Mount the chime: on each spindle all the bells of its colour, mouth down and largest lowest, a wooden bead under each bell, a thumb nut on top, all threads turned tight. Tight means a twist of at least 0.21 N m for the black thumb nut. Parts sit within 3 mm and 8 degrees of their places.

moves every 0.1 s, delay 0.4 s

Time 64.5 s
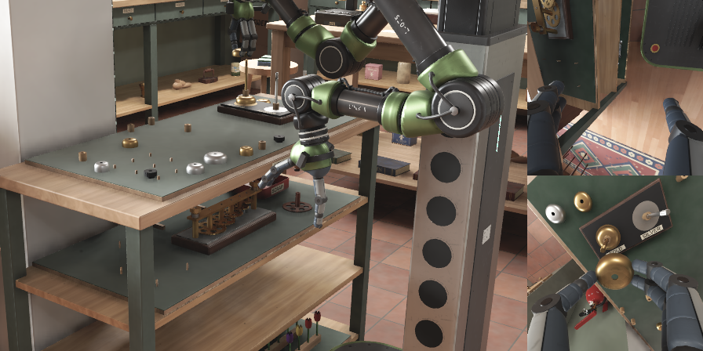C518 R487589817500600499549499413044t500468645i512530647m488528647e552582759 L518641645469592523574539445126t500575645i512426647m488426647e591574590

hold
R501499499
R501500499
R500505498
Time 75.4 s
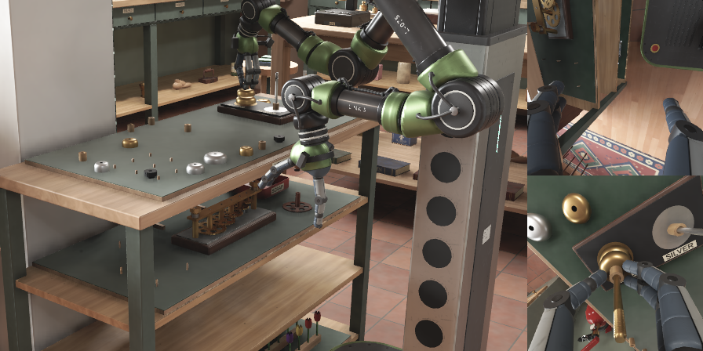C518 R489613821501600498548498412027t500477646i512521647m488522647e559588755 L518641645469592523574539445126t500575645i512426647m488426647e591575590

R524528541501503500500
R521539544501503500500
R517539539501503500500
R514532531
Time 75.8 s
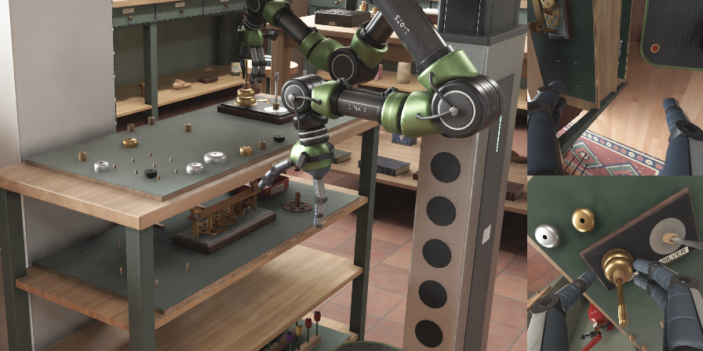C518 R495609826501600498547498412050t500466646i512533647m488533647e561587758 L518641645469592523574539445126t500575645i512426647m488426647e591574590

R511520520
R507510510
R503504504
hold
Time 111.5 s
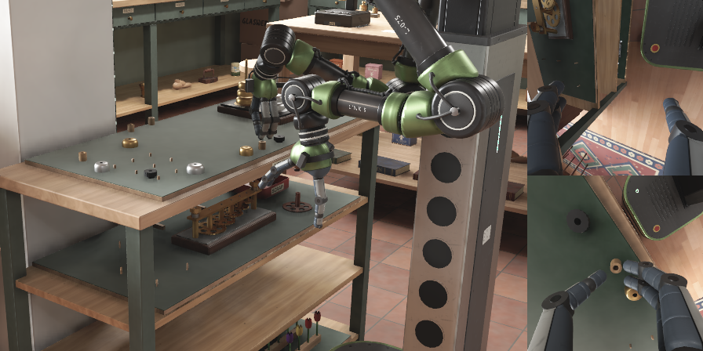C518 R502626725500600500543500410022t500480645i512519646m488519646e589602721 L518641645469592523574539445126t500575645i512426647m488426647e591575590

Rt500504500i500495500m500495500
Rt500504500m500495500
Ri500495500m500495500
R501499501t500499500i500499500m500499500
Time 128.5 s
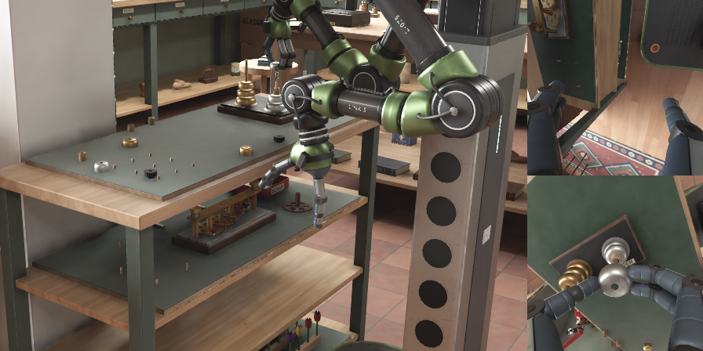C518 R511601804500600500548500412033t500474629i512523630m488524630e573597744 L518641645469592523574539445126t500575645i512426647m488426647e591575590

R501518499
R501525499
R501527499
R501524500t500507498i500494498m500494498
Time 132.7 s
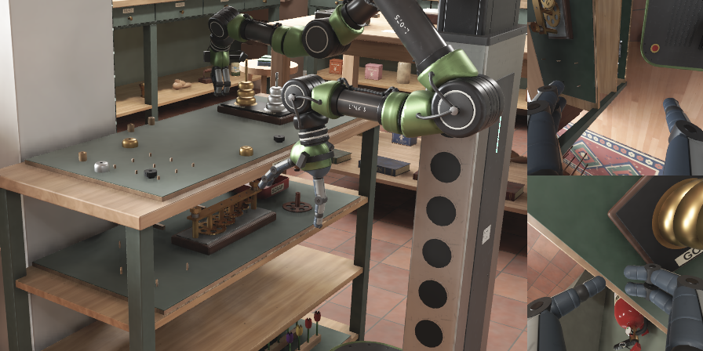C518 R469626835500600500529500404022t500480629i512519630m488519630e543571766 L518641645469592523574539445126t500575645i512426647m488426647e591574590

B500540500
B499548500
B499555500
B500560500
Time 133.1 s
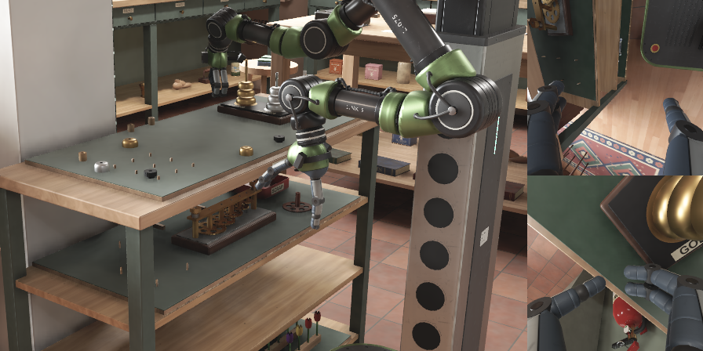C518 R465627830500600500528500404022t500480629i512519630m488519630e538571759 L514640639469592522574539445126t500575645i512426647m488426647e587574584

B500564500
B500567500
B499568501
B499567501
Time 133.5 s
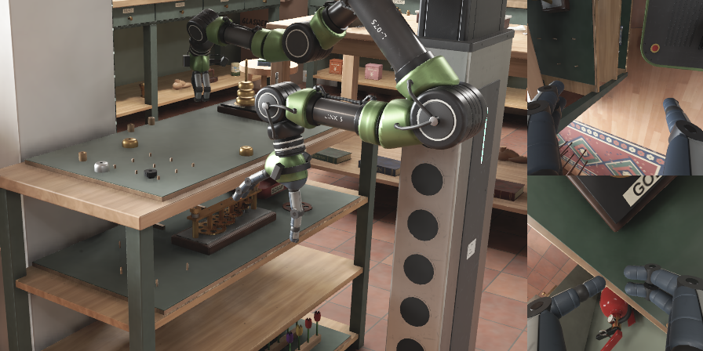C518 R452626809500600500528500404022t500480629i512519630m488519630e526571740 L501641619469592523574539445126t500575645i512426647m488426647e575574565

B500564500
B500560500
B500555500
B500548500
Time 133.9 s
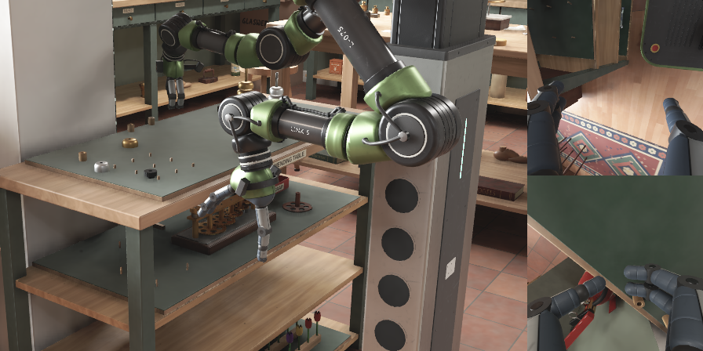C518 R436626785500600500528500404022t500480629i512519630m488519630e509571715 L485641594469592523574539445126t500575645i512426647m488426647e559574540

B500540500
B499531500
B499521500
B500510500
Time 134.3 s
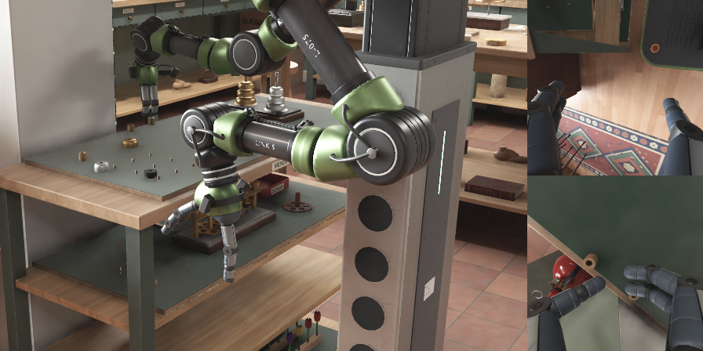C518 R422626764500600500528500404022t500480629i512519630m488519630e496571695 L472641574469592523574539445126t500575645i512426647m488426647e545574520

hold
hold
hold
hold
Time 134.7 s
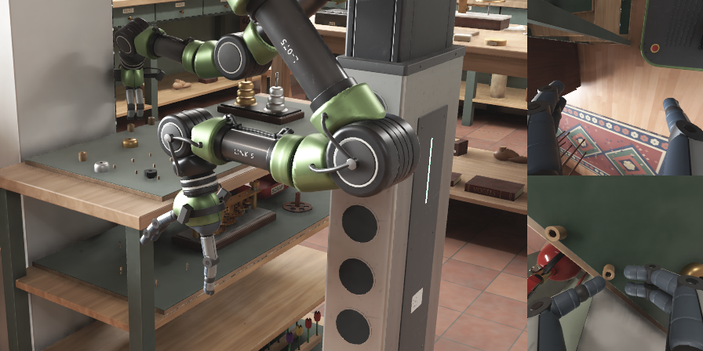C518 R417626756500600500528500404022t500480629i512519630m488519630e491571687 L466641565469592523574539445126t500575645i512426647m488426647e540574511

hold
R497498501
R495500505
R494502507
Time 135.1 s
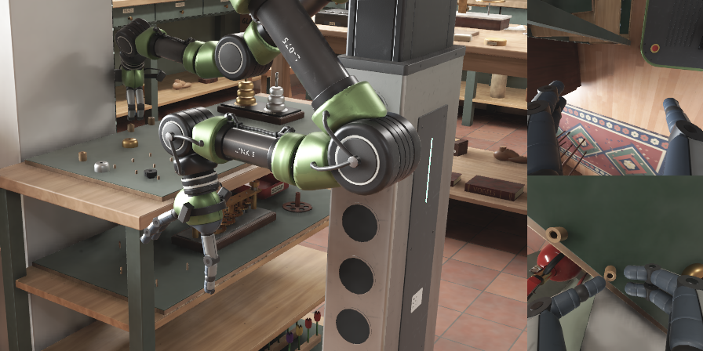C518 R417626757500600500528500404022t500480629i512519630m488519630e491571687 L467641567469592523574539445126t500575645i512426647m488426647e540574512

R495504506
hold
hold
hold
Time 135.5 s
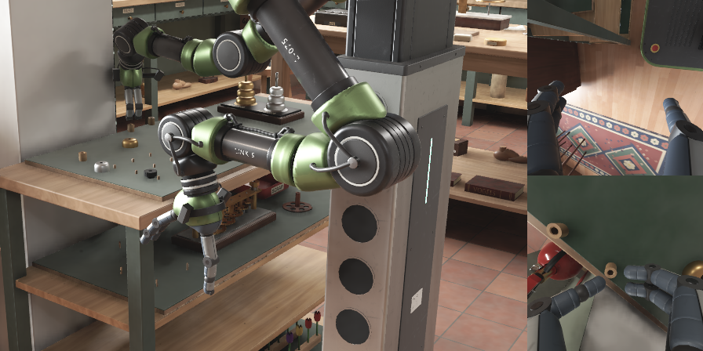C518 R416627758500600500528500404022t500480629i512519630m488519630e489569688 L467641566469592523574539445126t500575645i512426647m488426647e540574512

hold
hold
hold
R501499500
hold
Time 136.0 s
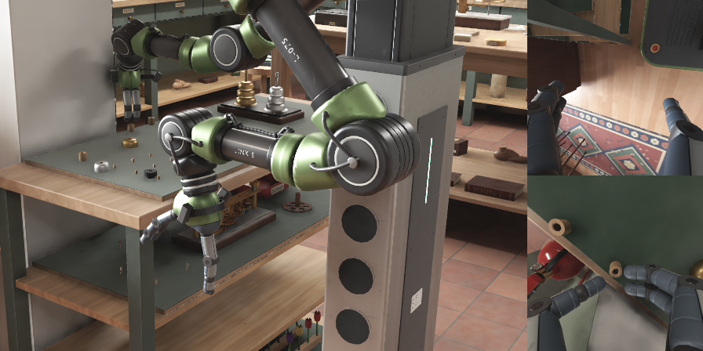C518 R415627759500600500528500404022t500480629i512519630m488519630e488567689 L467641566469592523574539445126t500575645i512426647m488426647e540574512

hold
R501504501500499500500
R501509502
R502514502
R502516501
R501514500
R501510499t500504500i500496500m500496500
R501506499t500505500i500495500m500495500
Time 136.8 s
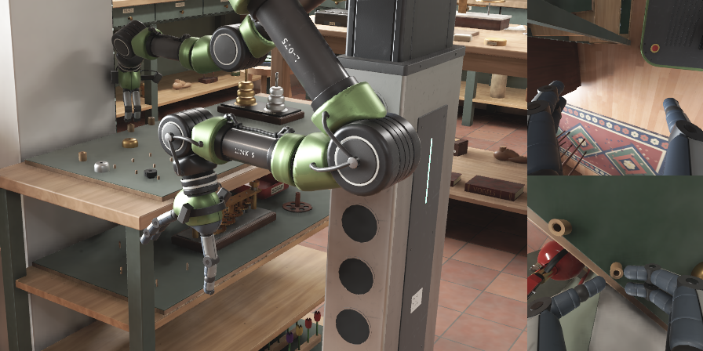C518 R415629759500600500529500404022t500480629i512519630m488519630e488566690 L467641566469592523574539445126t500575645i512426647m488426647e540574512

R501503499t500505500
Rt500505500i500495500m500495500
Rt500505500i500495500m500495500
Rt500500499i500495500m500500501
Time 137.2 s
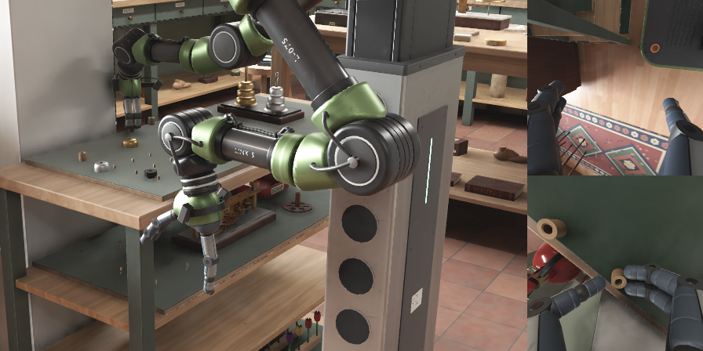C518 R415634759500600500529500404018t500482630i512517630m488517630e488566690 L467641566469592523574539445126t500575645i512426647m488426647e540574512

Rt500502498i500499499m500499499
R501496500t500504497i500499498m500497498
R502491500t500503499i500500499m500498499
R507484502
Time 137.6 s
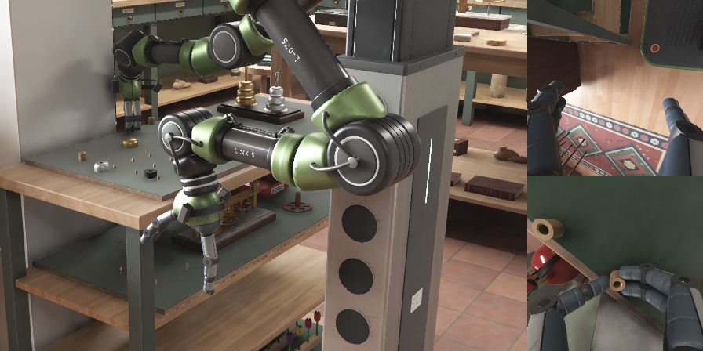C518 R415634759500600500529500404010t500486630i512513631m488513631e488566690 L467641566469592523574539445126t500575645i512426647m488426647e540574512

R515479505m500498499
R530473512499502500500
R544469519498504500500
R557467524497506499500
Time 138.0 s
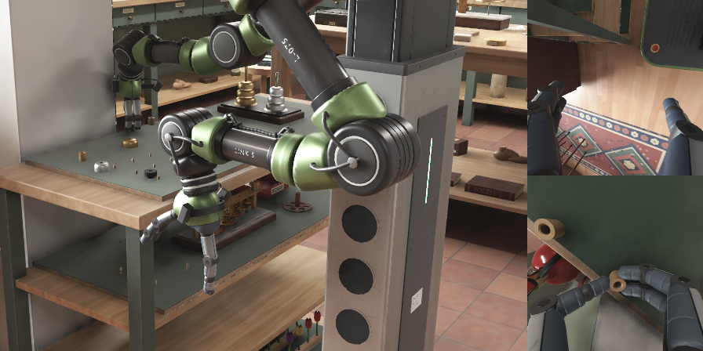C518 R415633760500600500529500404009t500487629i512513630m488513631e488567690 L467641566469592523574539445126t500575645i512426647m488426647e540574512

R565466527496508499500i500498499
R569467529496508499500t500503499m500497498
R572469530496508499500i500497499
R573470530497508499500
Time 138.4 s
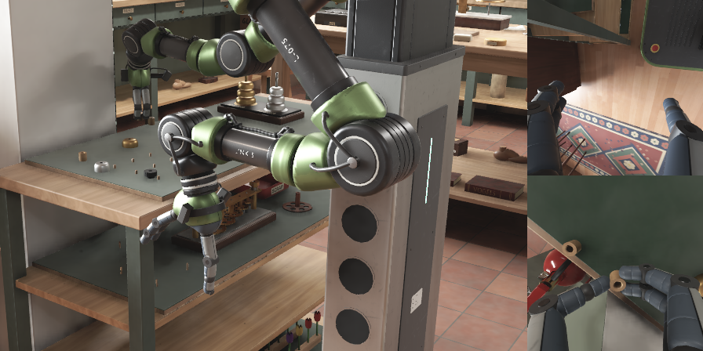C518 R425625764500600499527499404009t500487629i512513631m488513631e495572691 L467641566469592523574539445126t500575645i512426647m488426647e540574512

R573471530497508499500
R573473530498509500500
R574474531499509500500
R574476531500508500500
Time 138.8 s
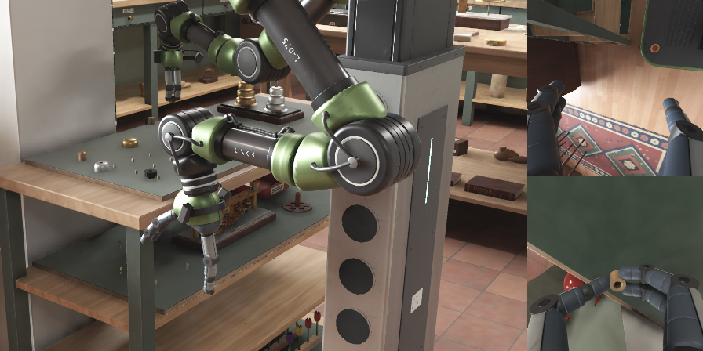C518 R447614774501600495518495402009t500487629i512513631m488513631e505575696 L467641566469592523574539445126t500575645i512426647m488426647e540574512

R575477531500508499500
R575479530500508499500
R575482530500508499500
R571486528500508500500
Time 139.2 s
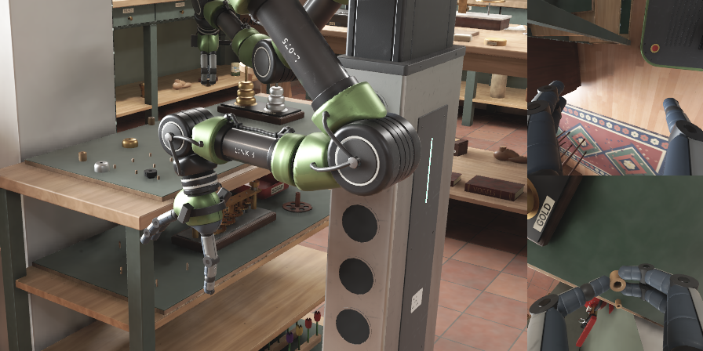C518 R470606785500600492508493401009t500487629i512513631m488513631e514575702 L467641566469592523574539445126t500575645i512426647m488426647e540574512

R564490526500507500500
R551494520500505500500
R537497514
R521498508
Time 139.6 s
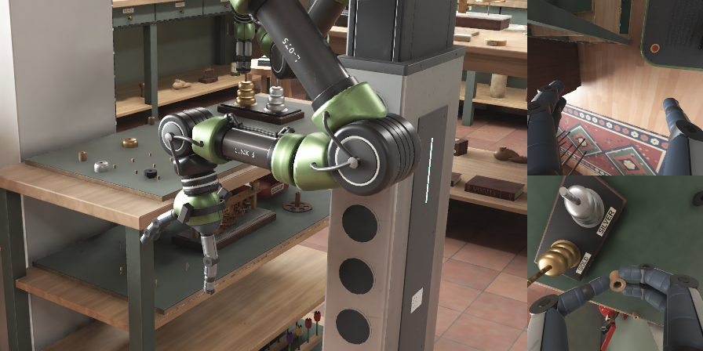C518 R494600797500600492499492400009t500487629i512513631m488513631e524573709 L467641566469592523574539445126t500575645i512426647m488426647e540574512

R510499503
R504499500501501499500
hold
hold
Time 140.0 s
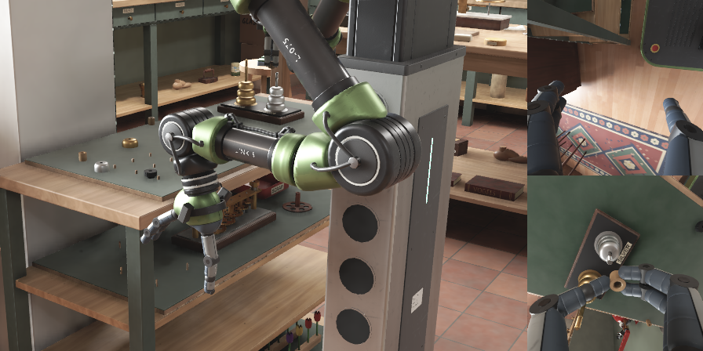C518 R510598804499600492494492401009t500487629i512513631m488513631e530571713 L467641566469592523574539445126t500575645i512426647m488426647e540575512

hold
R500502498
R499505497501500501500
R500508497
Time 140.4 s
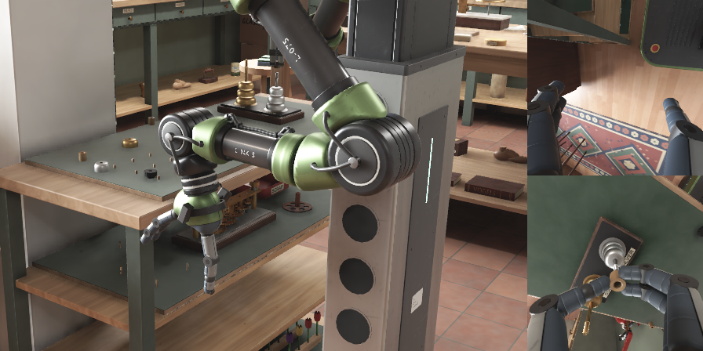C518 R512598805500600492493492401009t500487629i512513631m488513631e530571713 L467641566469592523574539445126t500575645i512426647m488426647e540575512

R500508498
R500508498
R500511498
R500517498
